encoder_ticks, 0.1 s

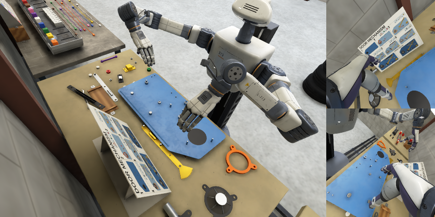R joints 102 58 -73 88 128 -96 -52, 489 -264 265, 0 0 -100, -8 100 0, 96, tips 15 -12 123, 21 106 124, 4 106 125, -13 107 122, -28 104 102. L joints 101 42 -67 99 74 -95 47, 578 175 281, 0 0 -100, -99 10 0, 96, tips 15 12 123, 21 -106 124, 4 -106 125, -13 -107 122, -28 -104 102. Torso joints 613. Base. Camera 946 403 826, -43 -47 -77, -78 62 6
3213,2705,1214,3048,3509,951,1456,96,15,-12,123,21,106,124,4,106,125,-13,107,122,-28,104,102,3194,2526,1288,3175,2889,967,2588,96,15,12,123,21,-106,124,4,-106,125,-13,-107,122,-28,-104,102,613,0,0,2048

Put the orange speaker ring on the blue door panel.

3213,2705,1214,3048,3509,951,1456,96,15,-12,123,21,106,124,4,106,125,-13,107,122,-28,104,102,3149,2594,1327,3214,2960,1029,2429,96,15,12,123,21,-106,124,4,-106,125,-13,-107,122,-28,-104,102,613,0,0,2048
